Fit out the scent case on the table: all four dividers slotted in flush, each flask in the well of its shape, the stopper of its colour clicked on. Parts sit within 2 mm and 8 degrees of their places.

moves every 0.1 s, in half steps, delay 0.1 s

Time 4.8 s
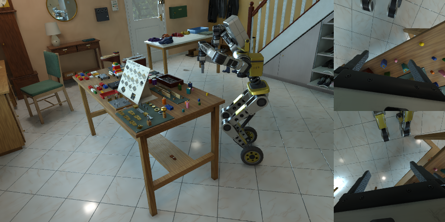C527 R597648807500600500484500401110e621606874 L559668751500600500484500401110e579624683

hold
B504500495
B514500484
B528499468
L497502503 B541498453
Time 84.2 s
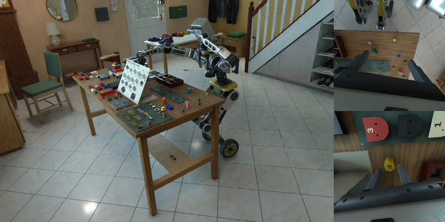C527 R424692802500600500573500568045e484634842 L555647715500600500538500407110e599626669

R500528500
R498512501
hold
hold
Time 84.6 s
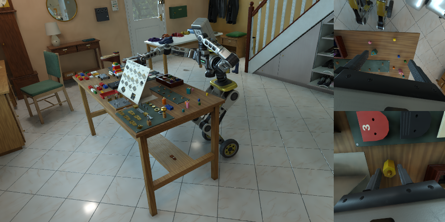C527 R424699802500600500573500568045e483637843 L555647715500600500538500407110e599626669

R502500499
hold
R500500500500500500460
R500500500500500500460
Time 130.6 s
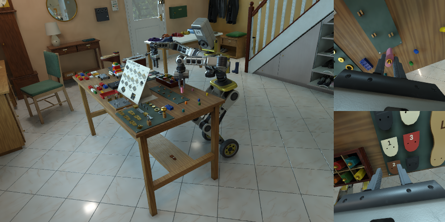C527 R453680846501600500445500584042e505641893 L511678688500600500599500487021e580628670

L473500604501524502500e447480530
L472498602500526500500
L472498602500526500500
L472498602502526499500
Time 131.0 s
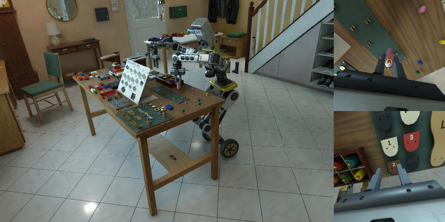C527 R453680846501600500445500584042e505641893 L504678713500600499594500466021e569623677

L472498602503524500500e439484549
L472498602501524502500e440484556
L473498604500526500500e441490560
L473498604500526500500e442494565
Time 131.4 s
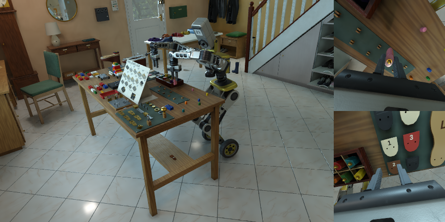C527 R453680846501600500445500584042e505640893 L498678735500600500586500449021e555620688

L472498602501524502500e445496569
L472498602501524502500e449500574
L472500602500526500500e450504579
L472498602500526500500e454506583
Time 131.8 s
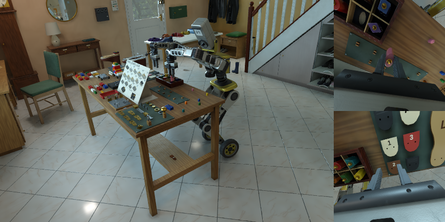C527 R453680846501600500445500584042e505641893 L492678755500600500576500435021e542619703

L472498602501524502500e461508588
L473500601501524502500
L474498595501524502500
L479498576501520502500
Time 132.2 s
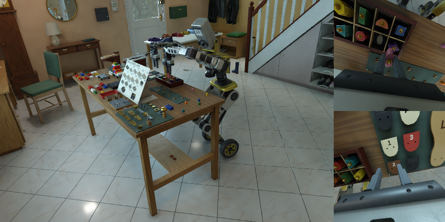C527 R453680846501600500445500584042e505641893 L486678777500600500563500422021e533621722

L487500551500512500500
L494500525500506500500
hold
hold
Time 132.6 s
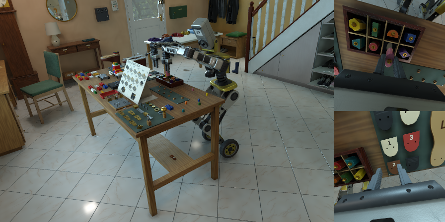C527 R453680846501600500445500584042e505641893 L483677790500600500554500416021e530624735

hold
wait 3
L498524501500498500500
L498548501
L500566500
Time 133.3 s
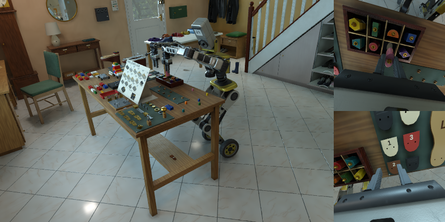C527 R453680846501600500445500584042e505641893 L483679789500600500554500416021e530625734

L499570498
L500556500
L500532500
L500512500
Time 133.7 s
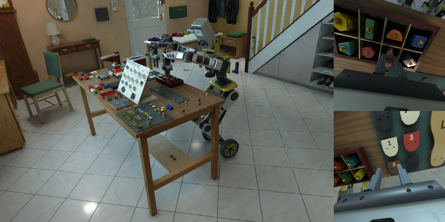C527 R453680846501600500445500584042e505641893 L483693789500600500555500416021e527631733

L500504500
hold
hold
L500504500
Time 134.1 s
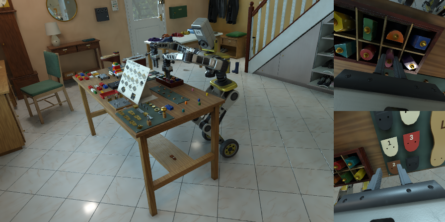C527 R453680846501600500445500584042e505641893 L483695789500600500555500416021e527632733

L500510500
hold
hold
L500500500
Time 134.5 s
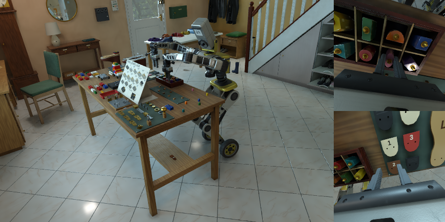C527 R453680846501600500445500584042e505641893 L483696789500600500555500416021e527632733

hold
hold
L500500500498500501518
hold
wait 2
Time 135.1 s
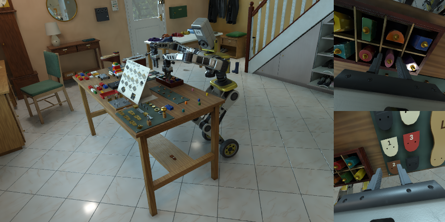C527 R453680846501600500445500584042e505641893 L483696789499600500555500416039e527632733

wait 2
L500480500
L502454499
L507428492e516460495
L517420483
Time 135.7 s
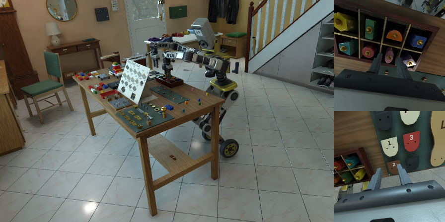C527 R453680846501600500445500584042e505641893 L483690789499600500555500416039e528630733

L541448462
L560486441
L570510431
L573522431
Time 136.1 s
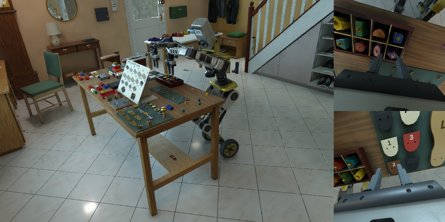C527 R453680846501600500445500584042e505641893 L493681780499600500555500416039e533622723

L572526430e539490415
L573528428e544494418
L575528430e548498423
L572526430
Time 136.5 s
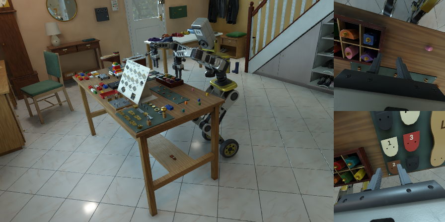C527 R453680846501600500445500584042e505640893 L509686765499600500555501416039e541620704

L570524431
L573526431
L570526431
L567524436500500497500e568514441
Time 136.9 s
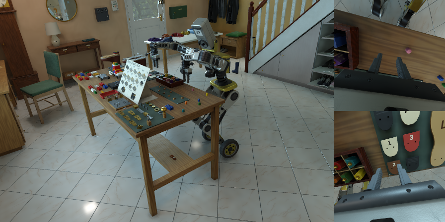C527 R453680846501600500445500584042e505641893 L524692749499600500555501416039e554622688

L552518450
L535512467
L516506482
L505502493
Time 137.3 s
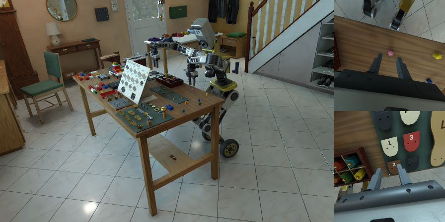C527 R453680846501600500445500584042e505641893 L534695740500600500555501416039e566625677

hold
hold
hold
L500514500500500500493
L501530502
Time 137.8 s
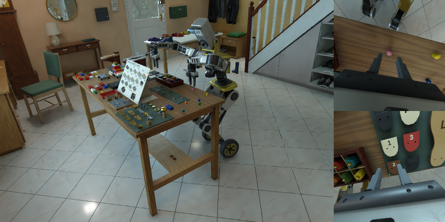C527 R453680846501600500445500584042e505641893 L535696740500600500555500416038e567625677

L503542500
L503544500
L500536500
L500524500
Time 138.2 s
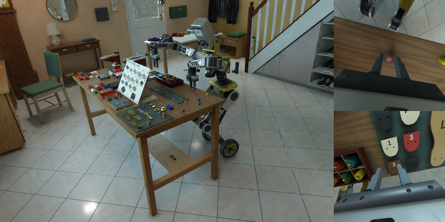C527 R453680846501600500445500584042e505641893 L535703740500600500555500416032e564629676

L500512500
hold
hold
hold
L500500500500500500467
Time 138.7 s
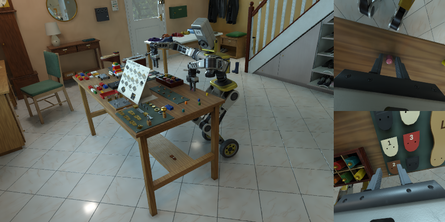C527 R453680846501600500445500584042e505641893 L535707740500600500555500416032e563631676

hold
hold
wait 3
L500478500e508482504
L498454501
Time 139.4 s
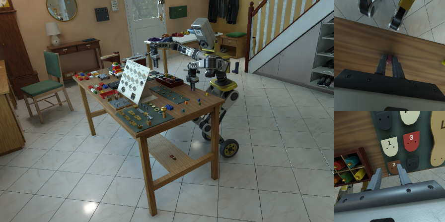C527 R453680846501600500445500584042e505641893 L535707740500600500555500416017e563631676

L487434513
L473430527
L452446546
L435470563e435474563
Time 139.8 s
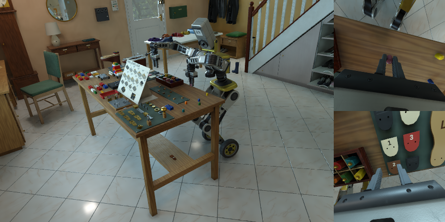C527 R453680846501600500445500584042e505641893 L532694742500600500555500416017e563624679

L427482569
L425482570
L427482569
L427484569
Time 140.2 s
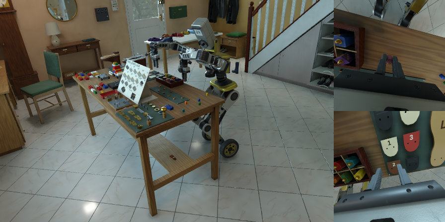C527 R453680846501600500445500584042e505641893 L517689757500600500555499416017e549620693

L425484570e450500579
L427484569e456500582
L427482569
L426484567
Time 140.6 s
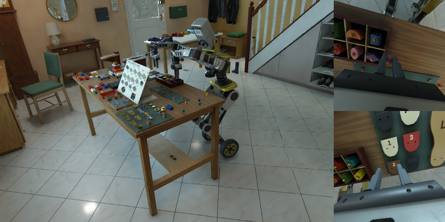C527 R453680846501600500445500584042e505640893 L503685770501600500555499416017e538620710

L426488567
L432494562
L453510543
L475524523
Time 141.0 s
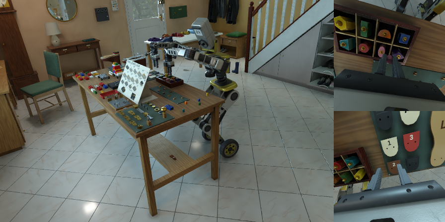C527 R453680846501600500445500584042e505640893 L486682786501600500555500416017e530625729

L489518506
L497506500
hold
hold
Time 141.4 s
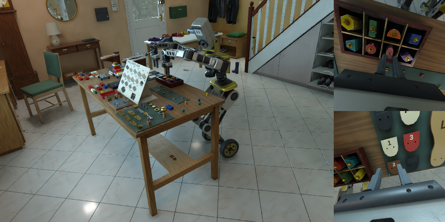C527 R453680846501600500445500584042e505640893 L482685789500600500555500416017e528628734

hold
L500512500
L500522500
L500524500
L500520500
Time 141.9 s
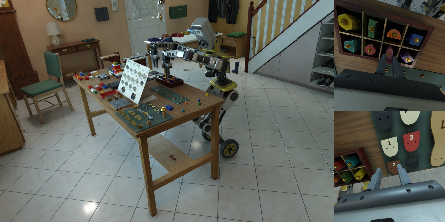C527 R453680846501600500445500584042e505640893 L482687789500600500555500416017e528629733

L499518498
L499516498
L500510500
hold
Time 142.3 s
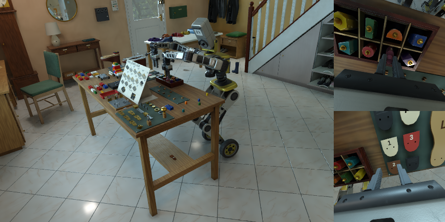C527 R453680846501600500445500584042e505640893 L482692789500600500555500416017e527630733

hold
L500514500499500498500
L502522499
L503526497
L503532497
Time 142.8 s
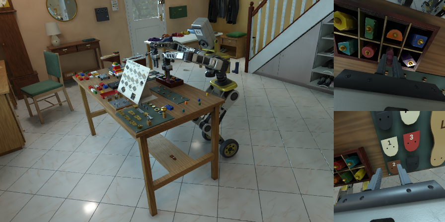C527 R453680846501600500445500584042e505640893 L482692789500600500555500416017e527631733

hold
L503530497
L502516499
L498504501
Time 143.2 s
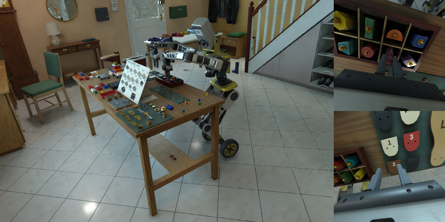C527 R453680846500600500445500584042e505640893 L482692789499600500555501416017e527631732

L498494501
L500488500
hold
hold
